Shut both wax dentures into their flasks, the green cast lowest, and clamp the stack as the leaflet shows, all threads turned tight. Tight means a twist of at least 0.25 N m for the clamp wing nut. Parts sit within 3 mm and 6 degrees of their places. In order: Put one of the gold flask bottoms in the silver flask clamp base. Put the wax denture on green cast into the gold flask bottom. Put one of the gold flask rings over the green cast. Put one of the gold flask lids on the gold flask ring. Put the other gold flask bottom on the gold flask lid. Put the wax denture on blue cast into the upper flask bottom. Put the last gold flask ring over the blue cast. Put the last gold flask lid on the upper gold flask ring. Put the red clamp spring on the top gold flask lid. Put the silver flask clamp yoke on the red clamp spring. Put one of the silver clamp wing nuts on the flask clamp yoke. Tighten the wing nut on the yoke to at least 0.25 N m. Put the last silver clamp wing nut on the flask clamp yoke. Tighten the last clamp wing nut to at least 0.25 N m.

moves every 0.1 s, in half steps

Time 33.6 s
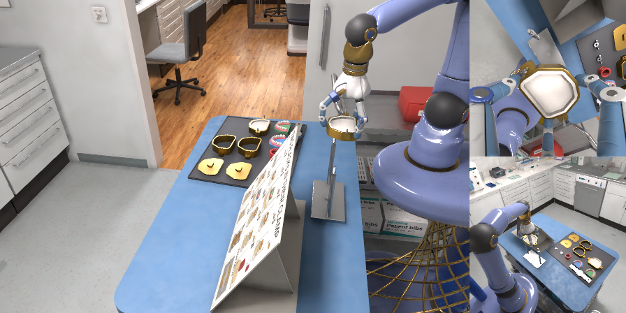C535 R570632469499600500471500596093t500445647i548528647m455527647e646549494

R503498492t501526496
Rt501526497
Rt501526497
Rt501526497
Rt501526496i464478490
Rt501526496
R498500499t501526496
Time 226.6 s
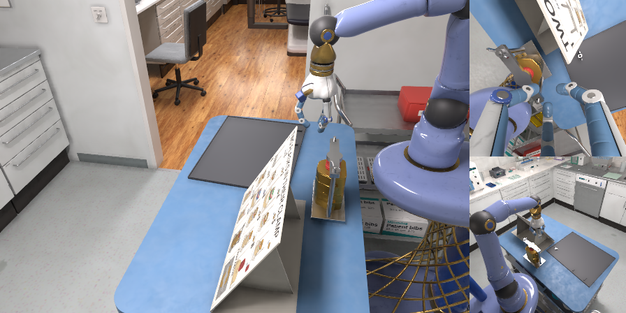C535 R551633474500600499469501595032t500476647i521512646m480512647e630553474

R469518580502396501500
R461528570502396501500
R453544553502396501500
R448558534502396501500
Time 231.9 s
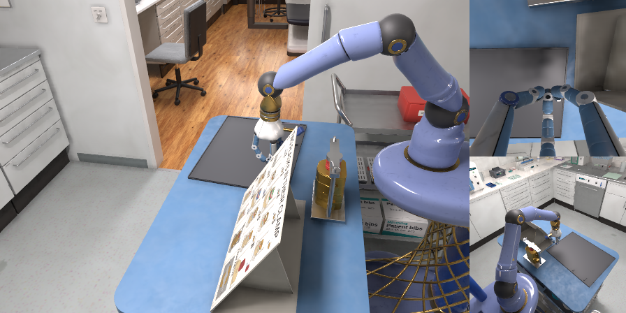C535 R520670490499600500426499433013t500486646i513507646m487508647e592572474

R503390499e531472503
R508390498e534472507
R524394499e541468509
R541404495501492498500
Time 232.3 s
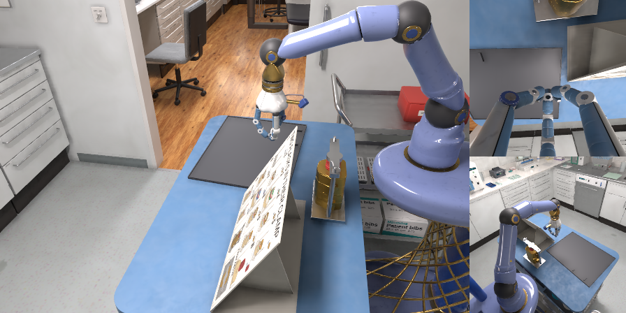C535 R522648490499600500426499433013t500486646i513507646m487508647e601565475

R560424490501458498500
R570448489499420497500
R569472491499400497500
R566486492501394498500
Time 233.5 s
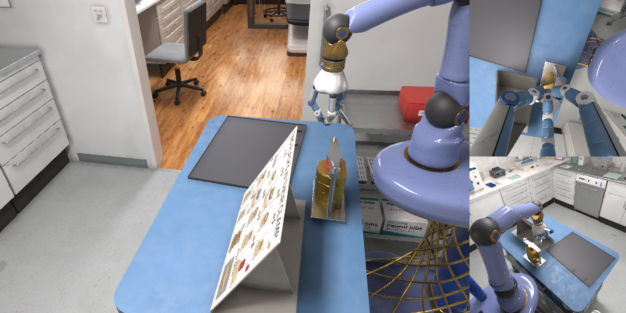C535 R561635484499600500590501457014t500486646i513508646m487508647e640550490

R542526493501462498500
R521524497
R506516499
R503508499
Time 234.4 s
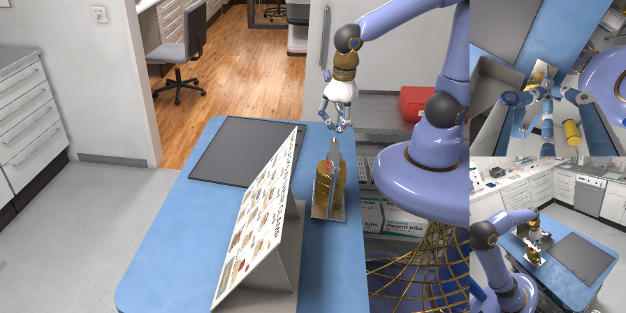C535 R567641483500600500596500473014t500486646i513508646m487508647e644550492

R495506497t499504498m513494494
R495508497
R498512499
R500516500
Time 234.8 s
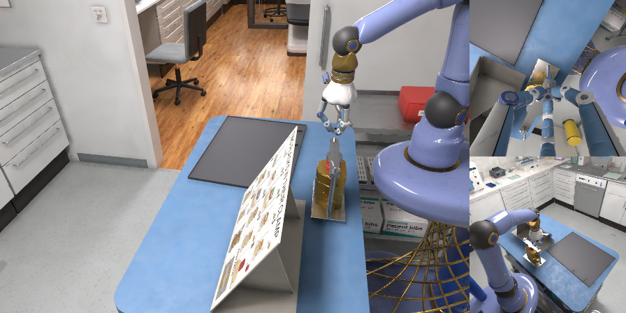C535 R567642482500600500596500473014t500486646i513508646m487508647e642550491

R500518500
R500514500
R502510501
R500508500
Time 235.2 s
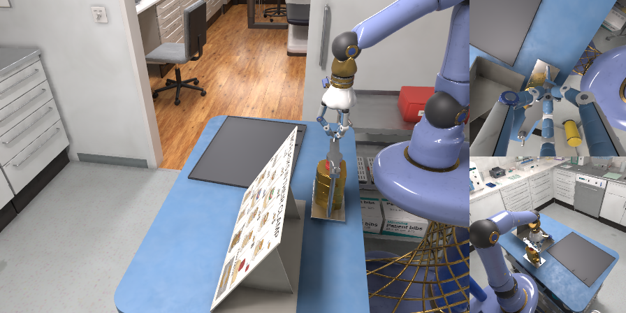C535 R567646482500600500596500473014t500486646i513508646m487508647e641550491

R500508500
R499506502
hold
hold
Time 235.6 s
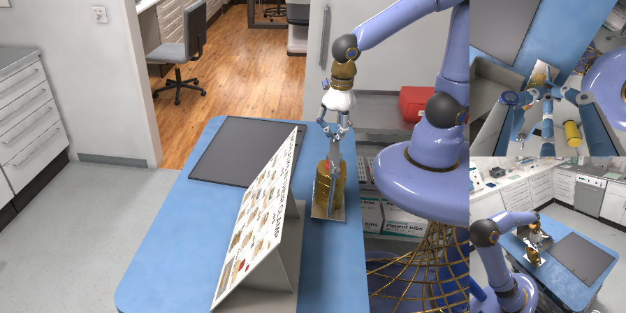C535 R567647482500600500596500473014t500486646i513508646m487508647e641550490

R500504500
R500510500500504500500
R502510501500526500500
R502504501500554500500
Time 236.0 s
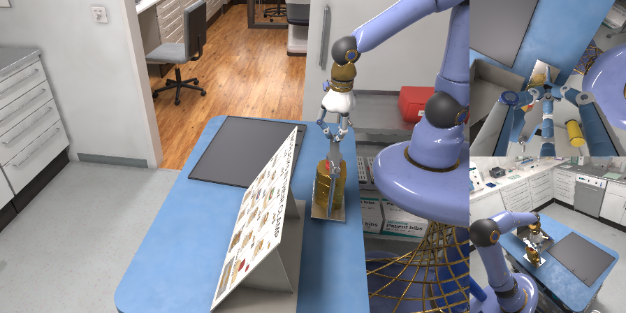C535 R567648482500600500594500466014t500486646i513507646m487508647e640550490

R503502502500584500500
R503502502500604500500
R503502502500612500500
R504502500500614500500
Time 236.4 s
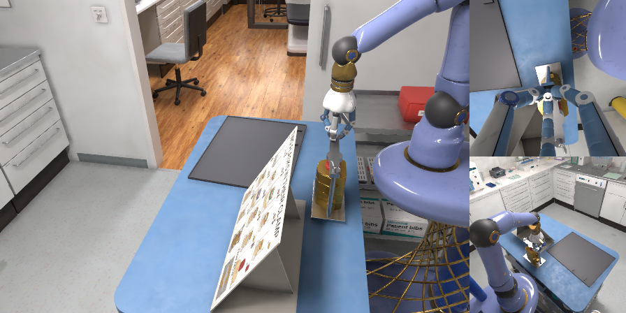C535 R567648482500600500551500414013t500486646i513507646m487508647e641550490

R504502500500614500500
R506502499500614500500
R506502499500614500500
R506502499500614500500
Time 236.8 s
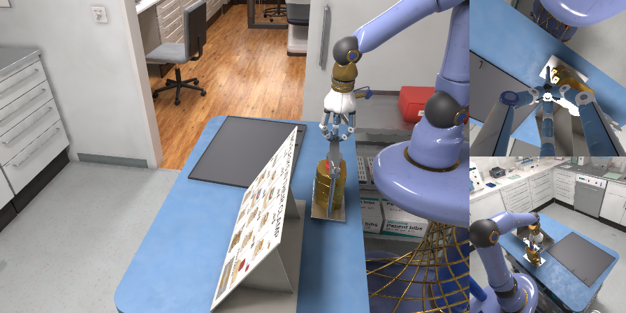C535 R567648482499600500473500404013t500486646i512507646m487508647e641550490

R504502498498616499500
R505502496498614499500
R505502496498614499500
R503502495500614500500
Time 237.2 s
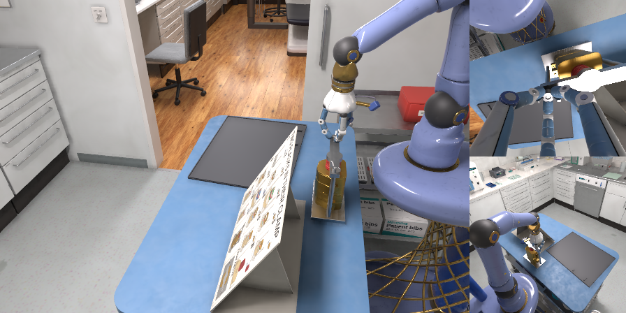C535 R568648482499600500411499455013t500486646i512507646m486508647e641550490

R502502497500614500500t499503499m514493493
R502502497498608499500t499503499
R500502496498590499500t499503499
R500502496500566500500t499502499i493499497m510494495
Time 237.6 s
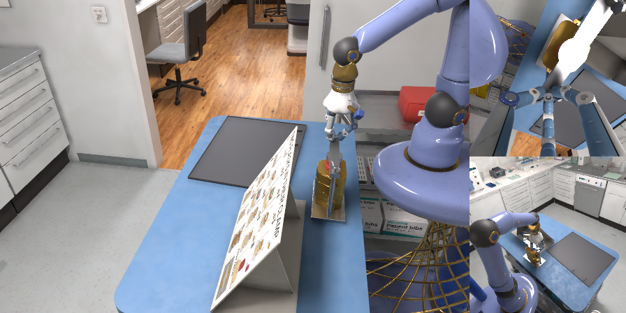C535 R568648481500600500404500528013t500487646i513508646m487509647e641550490

R502502497500538500500t500501499i498500499m504498498
Rt500499500i501500500m499500500
Rt500498500i501501500m499500500
Rt500497500i501501500m499500500
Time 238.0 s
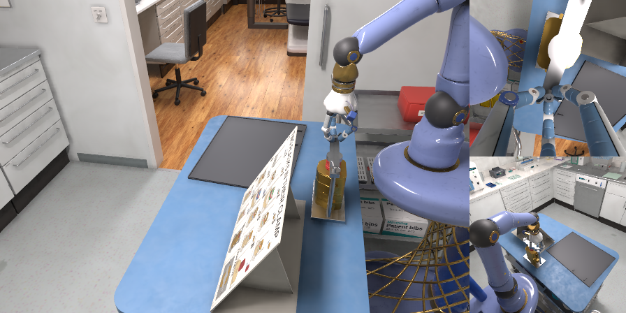C535 R568649481500600500410500544016t500486646i514508646m485510648e641550490

Rt500497500i502501500m499501500
Rt500494500i505503500m496502499
Rt500491500i508504500m492504498
Rm493503499
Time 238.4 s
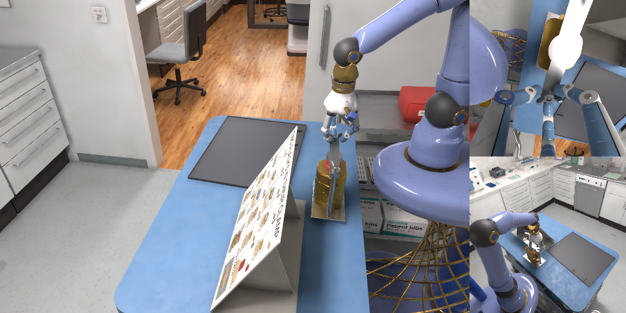C535 R568649481500600500410500543027t500479646i518511646m481512647e641550490

Rt500495501m496502500
R499498502t500497500i503502500m498501500
R498492503t500492500i506504500m494503500
R499486506t500492500i507504500m493503500
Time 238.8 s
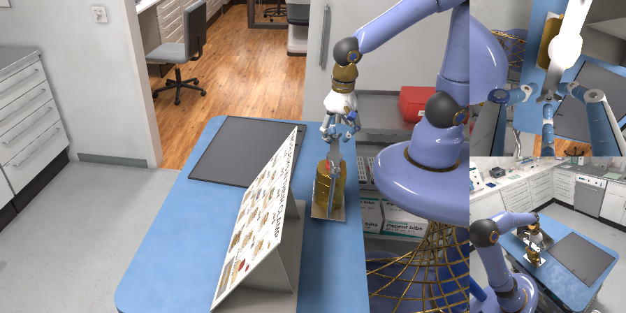C535 R568648481500600500410500543039t500473646i524514646m476514646e641550490

hold
hold
R500498500t500499500m499501500
hold
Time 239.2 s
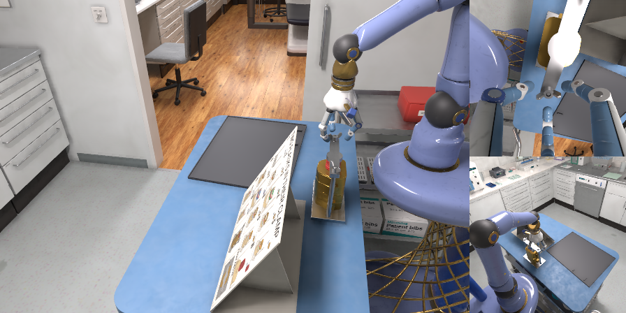C535 R567647482500600500410500543051t500467647i529517646m470517647e642550490

hold
hold
R513500510
R521500523
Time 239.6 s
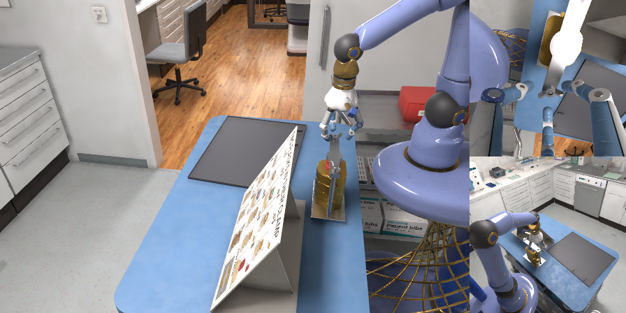C535 R568647482500600500410500543052t500466646i529517646m470517647e643550491

R504498540
R478500543
R465500511i496501500
R466500467i495501500
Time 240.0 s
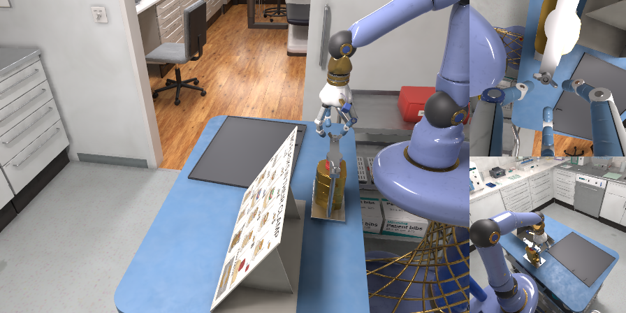C535 R565646487500600500410500543052t500466646i530517647m470517647e640550491

R470498439i498500500
R477500439i500500499
R509500463i501500500
R545500488
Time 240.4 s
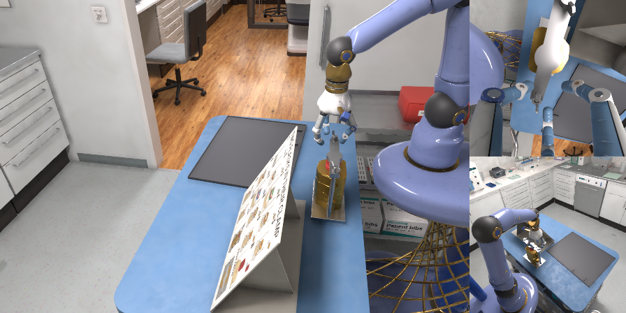C535 R562647478500600500410500543052t500466647i529517646m470517647e637550489

R568500504
R565500509
R528500527
R488500546m499496500
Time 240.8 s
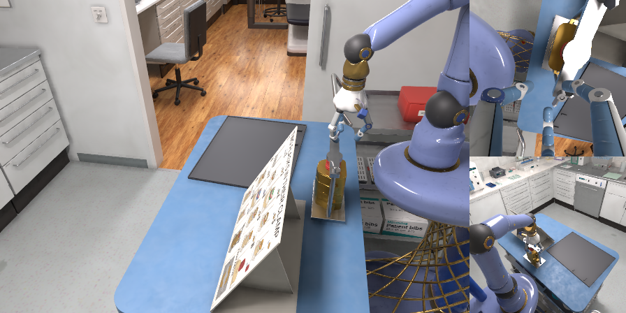C535 R573646481499600500410499543053t500466647i530517647m470518647e647549492

R462500558m500499500
R458500552
R462500512i498503500
R467500466i496503500
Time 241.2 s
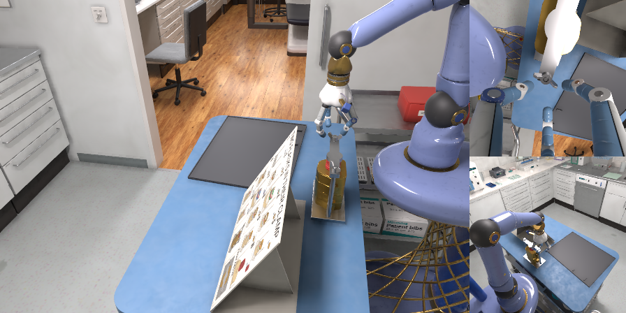C535 R566647489500600500410500543053t500466647i531517647m470517647e640550491

R470500439i498501500
R477500439i499500500
R509500463
R545500488
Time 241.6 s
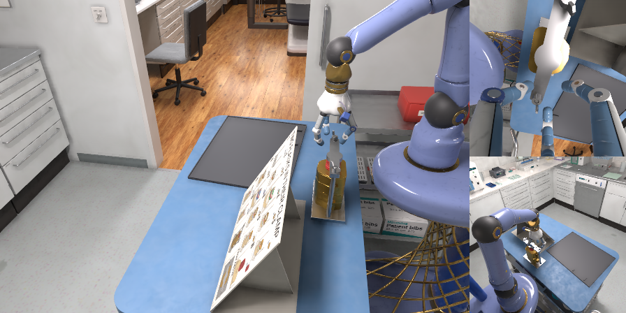C535 R564647477500600500410500543052t500466647i529517647m470517647e636550489

R570498505
R565500509m500499500
R528500527
R486500545m500497500
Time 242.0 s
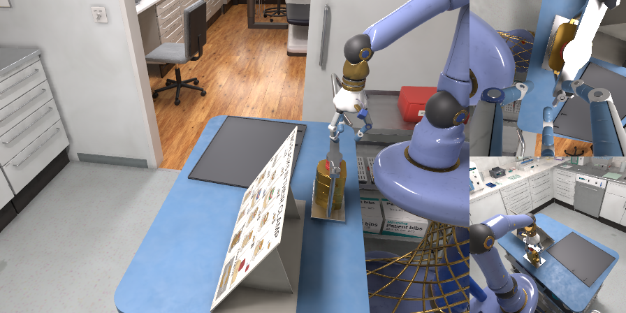C535 R573647481499600500410499543052t500466647i529517647m470517647e647549492

R462500558m500499500
R458500552
R462500512i498504500
R466500467i497504500
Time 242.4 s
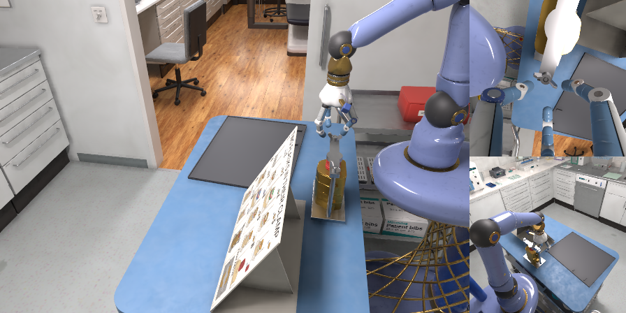C535 R565647487500600500410500543052t500466647i530517647m470517647e640550491

R470500439i499501500
R477500439
R508500460
R545500488
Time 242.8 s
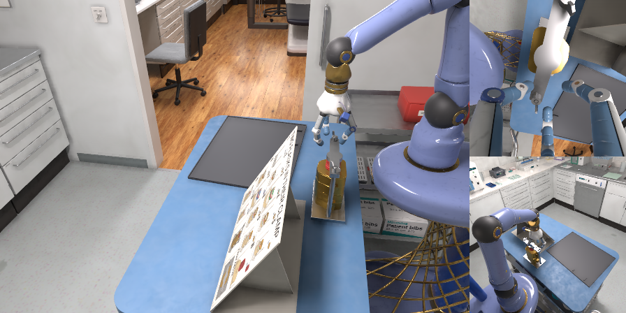C535 R562647478500600500410500543052t500466647i529518647m470517647e636550488

R571498504
R566500510
R528500527
R486500545
